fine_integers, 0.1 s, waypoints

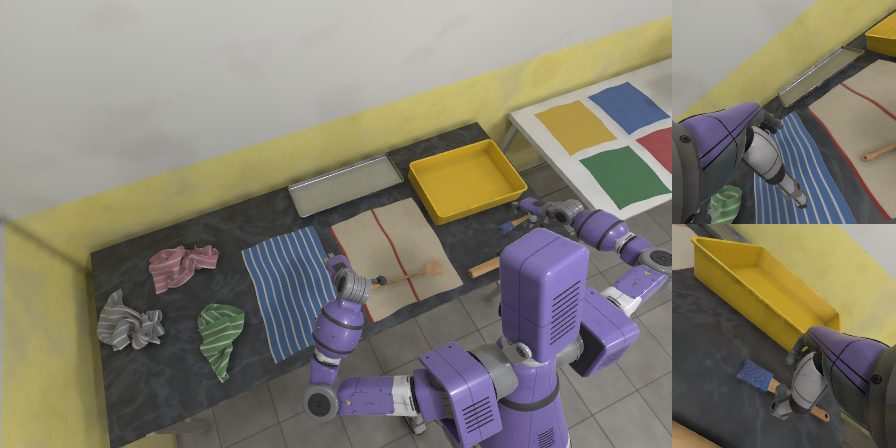R 482 -474 59, 0 0 -100, 100 6 0, 21, tips 16 22 107, 17 72 108, 6 43 74, -10 40 66. L 461 302 258, 0 0 -100, -100 0 0, 96, tips 15 12 123, 21 -106 124, 4 -106 125, -12 -107 122. Base. Camera 99 473 1308, 45 -19 -87, -39 -92 0
48174,-47366,5894,-21504,-22879,78,2110,1642,2164,10654,1678,7232,10781,634,4316,7380,-956,4049,6563,46055,30159,25848,22198,-22211,8,9600,1513,1207,12307,2108,-10570,12422,402,-10623,12529,-1249,-10689,12155,0,0,0

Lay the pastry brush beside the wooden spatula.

48262,-47292,5886,-21505,-22884,80,2136,1636,2146,10653,1604,7259,10774,636,4350,7354,-956,4075,6551,46061,30124,25853,22215,-22209,-5,9600,1513,1207,12307,2108,-10570,12422,402,-10623,12529,-1249,-10689,12155,0,-261,0
